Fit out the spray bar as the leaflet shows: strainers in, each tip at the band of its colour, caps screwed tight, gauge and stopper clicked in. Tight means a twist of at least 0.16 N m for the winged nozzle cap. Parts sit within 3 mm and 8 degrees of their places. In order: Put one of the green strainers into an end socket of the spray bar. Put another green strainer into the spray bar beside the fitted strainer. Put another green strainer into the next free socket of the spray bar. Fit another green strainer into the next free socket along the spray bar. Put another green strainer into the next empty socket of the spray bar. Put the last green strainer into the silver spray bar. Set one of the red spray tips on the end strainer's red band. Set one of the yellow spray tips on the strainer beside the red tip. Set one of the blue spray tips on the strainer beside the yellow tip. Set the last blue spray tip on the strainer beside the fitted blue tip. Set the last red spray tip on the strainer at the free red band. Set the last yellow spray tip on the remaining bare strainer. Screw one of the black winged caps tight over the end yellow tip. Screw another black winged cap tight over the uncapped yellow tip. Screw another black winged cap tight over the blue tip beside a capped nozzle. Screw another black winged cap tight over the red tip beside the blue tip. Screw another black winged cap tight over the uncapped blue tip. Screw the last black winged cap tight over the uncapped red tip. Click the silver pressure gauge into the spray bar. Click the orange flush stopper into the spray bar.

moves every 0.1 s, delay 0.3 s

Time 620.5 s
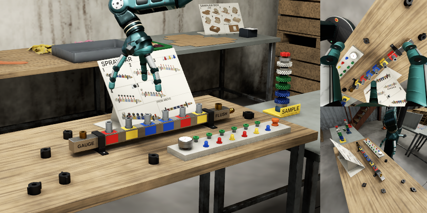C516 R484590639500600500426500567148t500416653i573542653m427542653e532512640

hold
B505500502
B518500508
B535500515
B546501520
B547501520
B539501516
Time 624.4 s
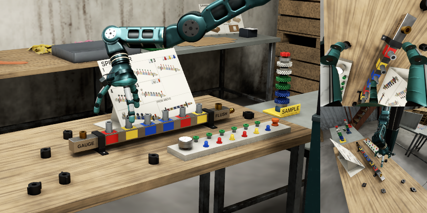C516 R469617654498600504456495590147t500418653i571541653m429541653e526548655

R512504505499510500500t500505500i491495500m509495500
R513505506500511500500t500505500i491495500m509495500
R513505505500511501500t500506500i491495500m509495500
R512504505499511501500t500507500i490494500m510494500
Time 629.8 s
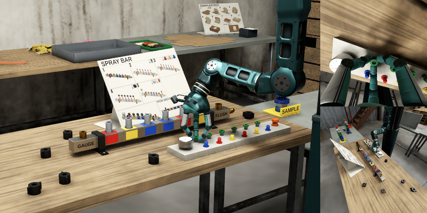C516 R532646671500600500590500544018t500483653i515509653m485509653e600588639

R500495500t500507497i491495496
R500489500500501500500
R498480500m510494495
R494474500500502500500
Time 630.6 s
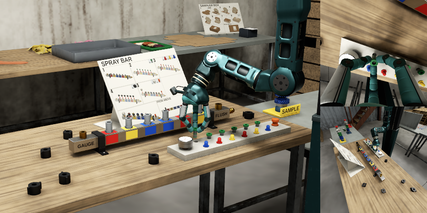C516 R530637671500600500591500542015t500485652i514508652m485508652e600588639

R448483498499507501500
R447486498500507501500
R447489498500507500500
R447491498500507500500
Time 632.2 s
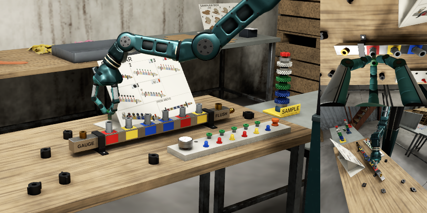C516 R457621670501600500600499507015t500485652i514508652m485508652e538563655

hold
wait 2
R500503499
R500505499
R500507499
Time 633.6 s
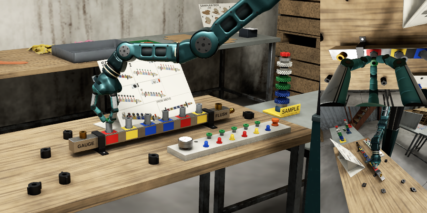C516 R456630670501600500600499506016t500485652i514508652m485509652e537561656

Rt500495500i504502500m496502500
hold
Rt500497500i502501500
R500499500t500498500
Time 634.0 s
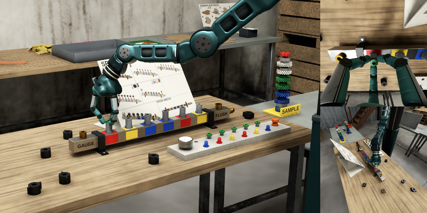C516 R456631670500600500600500506022t500482652i517510652m483510652e537561656

R500494500i501500500
R501488500
R505481501500498500500t500499500
R511477502500497500500
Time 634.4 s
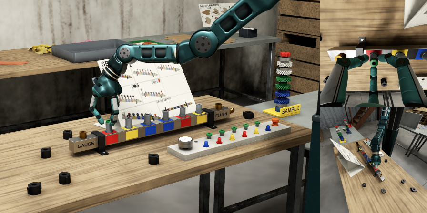C516 R456631670500600500600500506028t500478652i519511652m480511652e537561656

R524478503500496500500
R537482505500495500500
R548491506500494500500
R553498507500493499500
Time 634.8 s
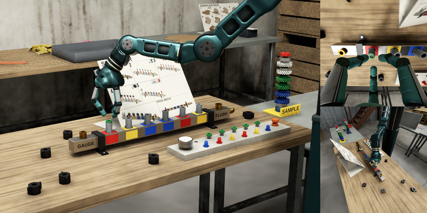C516 R459622670500600500600500509029t500477652i520511652m480511652e540564655

R554504507500493499500
R553509507500493499500
R553513507500493499500
R552515507500493499500
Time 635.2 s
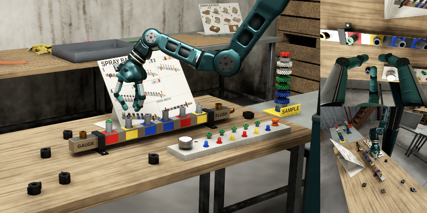C516 R480619672499600500598501519029t500477652i520511652m480511652e556576655

R552516507499493499500
R551517507499493499500
R551519507500493499500
R550520506500493499500
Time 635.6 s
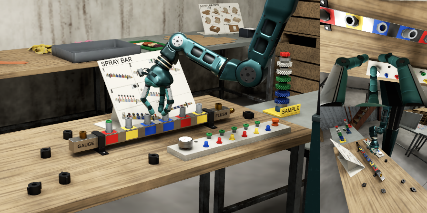C516 R502624675499600500596501529029t500477652i520511652m480511652e574584652

R550520506500494499500
R548519506500494500500
R543518506500494500500
R536515505500495499500
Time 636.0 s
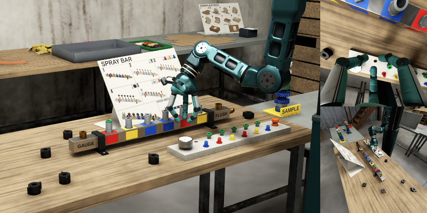C516 R524632677500600500592500539029t500477652i520511652m480511652e591587646

R524510503500496499500
R513505502
R506503501
R503501501
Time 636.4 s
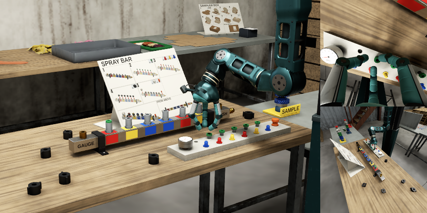C516 R542639679499600499589501546029t500477652i520511652m480511652e600588638

hold
R501500500
hold
hold
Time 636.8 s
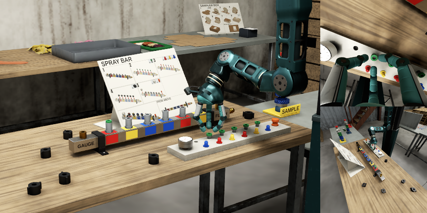C516 R544640679500600500588501547029t500477652i520511652m480511652e601588636

hold
R500506501
R500511501t500502500i499499500m501499500
R500512500501500500500t500504500i497498500m503498500
R500511500
R500508500t500504500i497498500m503498500
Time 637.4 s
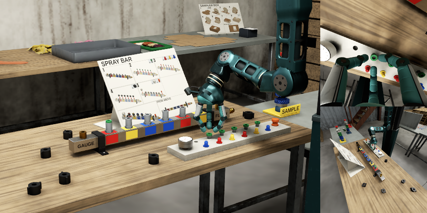C516 R545641680500600500588500547029t500477652i520511652m480511652e601588636

Rt500504500i497498500m503498500
R500501500t500504500i497498500m503498500
Rt500503500i497498500m503498500
Rt500501499i498499499m502499499
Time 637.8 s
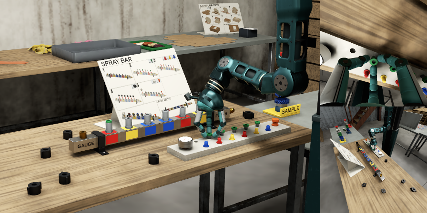C516 R545646680500600500588500547022t500481652i517510652m483510652e601588636

Rt500504498i494497497m506497497
R500499500t500507496i490494494m510494494
R500495500
R500490500
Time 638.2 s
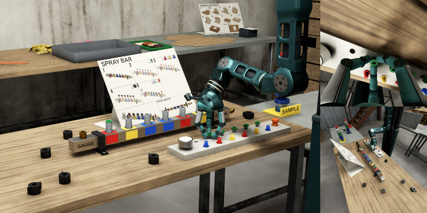C516 R545646680500600500588500547018t500484652i515509652m485509652e601588636

R499482500i492495496
R495475500
R484471500
R473471500
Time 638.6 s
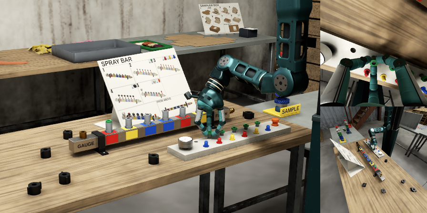C516 R545644680500600500588500547015t500485651i514508651m486508651e601588636

R462474501
R455477501
R451481500
R450486499
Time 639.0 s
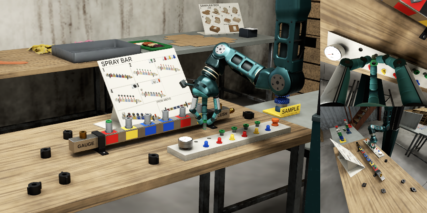C516 R538632680500600501588500547015t500485651i514508651m486508651e598588640

R449489499
R449490500
R449492500
R448495501
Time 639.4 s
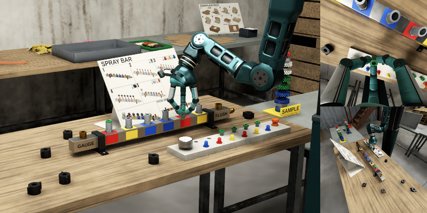C516 R518624680500600500588499547015t500485651i514508651m486508651e584586651

R448497500
R450498500
R456500500
R464501500
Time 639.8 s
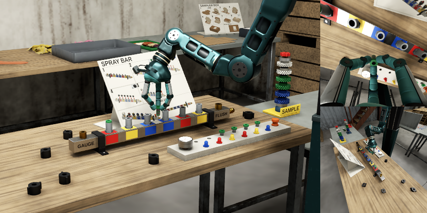C516 R496621681501600500589499547015t500485651i514508651m486508651e567580658

R476502500
R487501501
R494501500
R497500500
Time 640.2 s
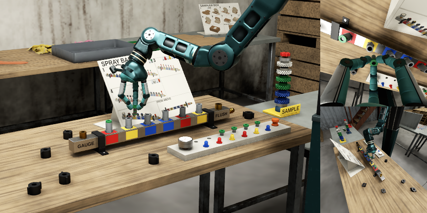C516 R477621681501600500588499547015t500485651i514508651m486508651e552572662

hold
hold
hold
hold
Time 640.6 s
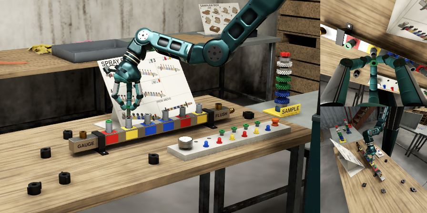C516 R473621681500600500589500547015t500485651i514508651m486508651e548569663

hold
R501503500
R501506500
R501508499
R500510500
R499513500
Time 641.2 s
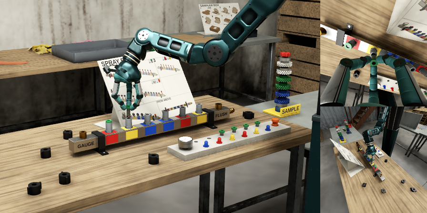C516 R473622681500600500588500547015t500485651i514508651m486508651e549569662

R500515500t500504498i494497497m507495496
R500513500t500501499i498499499m502498499
R500510500t500499500i501500500m499500500
R500506500t500499500i501501500m499501500
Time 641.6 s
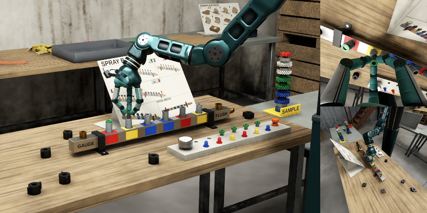C516 R473626681500600500589500547015t500485651i514508651m486508651e549569662

R500503500t500498500i502501500m498501500
R500502500t500498500i502501500m498501500
Rt500497500i503502500m497502500
Rt500497500m498501500
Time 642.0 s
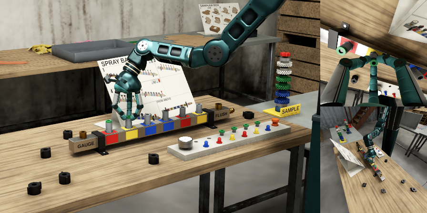C516 R473630681500600500588500547018t500483651i515509652m484509652e549569662

Rt500498500i501501500
R500499500t500498500i501501500
R500495500t500498501i502501501m499501501
R501489500
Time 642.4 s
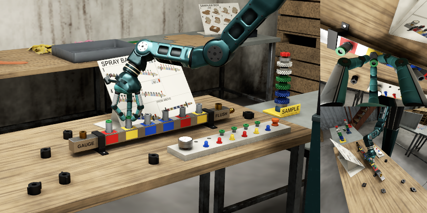C516 R473631681500600500588500547024t500480651i518510651m482511652e549569662

R504482500
R510478501t500499500
R523478503
R535481504
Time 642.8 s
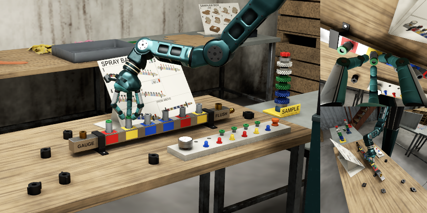C516 R473629681500600500589500547028t500478652i519511652m481511652e549569662

R545489505
R551496505
R553503505
R552508505
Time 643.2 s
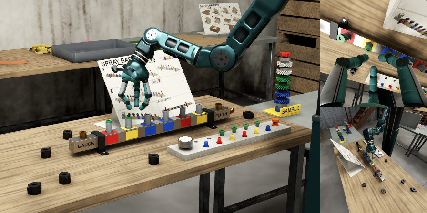C516 R482620682499600501588500547029t500477652i520511652m480511653e556574661

R551512506
R550514506
R549517505
R549518505
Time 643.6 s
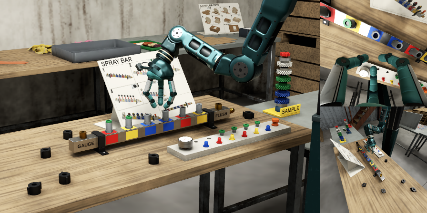C516 R504620684499600501589500547029t500477652i520511652m480511653e572583657

R549519505
R548520505
R547521505
R546520505
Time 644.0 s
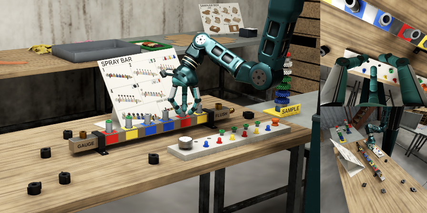C516 R525627685499600500588500547029t500477652i520511652m480511653e588587650

R540518504
R534515503
R522510503
R512505502
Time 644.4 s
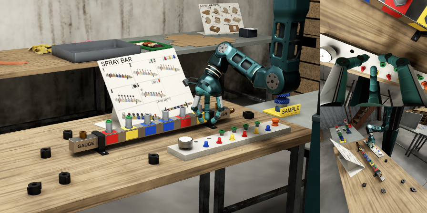C516 R546635687499600500588501547029t500477652i520511652m480511653e597588641

R506502501
R503501500
hold
hold
